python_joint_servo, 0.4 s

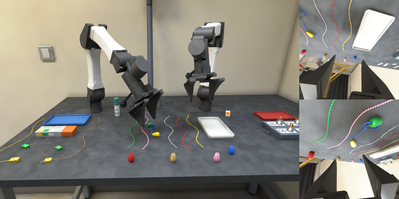R joints 42 4 117 21 81 -10, 339 -20 76, 35 53 -78, -83 56 1, 75. L joints 28 -14 112 62 103 27, 292 194 143, 40 3 -92, -3 100 3, 75. Camera 957 -23 378, -94 2 -33, 2 100 -1
right.servo_j([0.741, 0.065, 2.046, 0.363, 1.415, -0.174])
right.gripper.move(0.075)
left.servo_j([0.497, -0.247, 1.957, 1.081, 1.793, 0.478])
left.gripper.move(0.075)

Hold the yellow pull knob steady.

right.servo_j([0.603, -0.004, 1.861, 0.753, 1.475, -0.128])
